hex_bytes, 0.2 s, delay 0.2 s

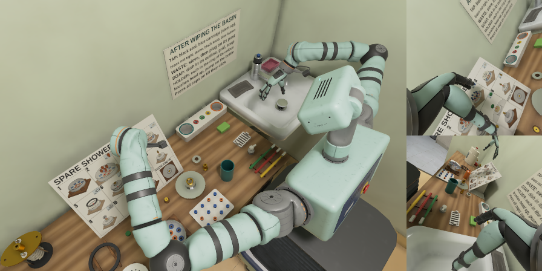R 280 760 784, 7 99 -10, -96 4 -27, 81, tips 12 -10 103, 18 87 105, 3 90 105. L -224 655 434, 0 100 0, 40 0 -92, 81, tips 13 10 103, 18 -89 104, 3 -90 105. Base. Camera 968, -3 80 60, 100 4 0

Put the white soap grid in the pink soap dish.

840A258A3834814627000800800800800800800800800800800800800800800800000800800800800800800800800800800800800
